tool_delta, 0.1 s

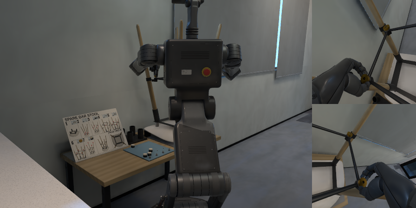R 346 219 2107, 3 100 0, -1 0 100, 21, tips 14 32 123, 24 68 125, 6 67 124, -10 40 64, -21 39 57. L 2 219 2117, -4 100 -1, 12 0 -99, 21, tips 16 -31 123, 23 -66 125, 6 -68 125, -10 -40 64, -21 -39 58. Base. Camera 1266, 0 21 98, 100 0 0

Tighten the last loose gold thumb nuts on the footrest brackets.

R501501499500500555485t504520494i499487497m500489496r500500497l501500498 L499499500500501555484t501477492i499512496m500512495r500500497l500500498 B500500500
